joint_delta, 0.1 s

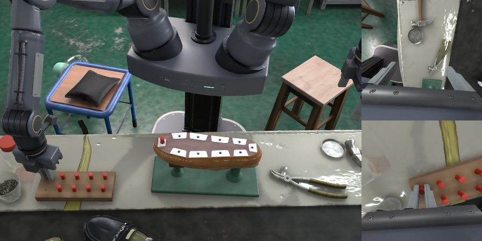R joints 20 56 5 77 -33 45 6, 547 -334 37, 0 0 -100, 0 100 0, 11. L joints 23 -2 -15 116 -20 56 -107, 276 432 256, 0 0 -100, 98 19 0, 110. Torso joints 478. Base. Camera 1009 159 886, -66 -15 -74, -23 97 0

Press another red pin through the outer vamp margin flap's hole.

R499495501502501503500489 B500500500
